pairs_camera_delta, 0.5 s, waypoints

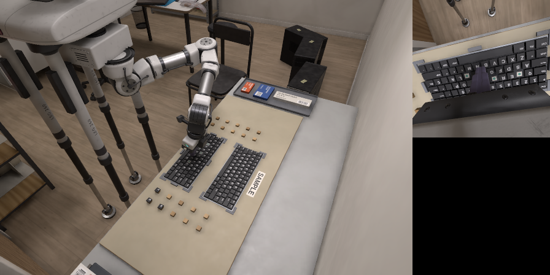R -55 61 1037, -13 62 77, 51 -63 59, 0. Base. Camera 807, -5 -70 -71

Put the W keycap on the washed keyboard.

position x=-41 y=+44 z=-79 rotation rx=-3.8 ry=+5.1 rz=-5.9 grip=+32 | base forward=+0 left=+0 turn_left=+0.0
